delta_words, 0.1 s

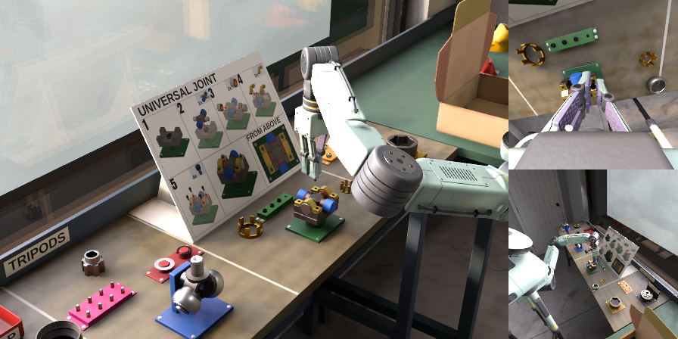R 133 754 1359, -1 100 0, 77 1 63, 8. Base. Camera 876, 0 49 87, 100 0 0

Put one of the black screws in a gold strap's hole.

R right 3 down 14 near 3 cw 1 close 1
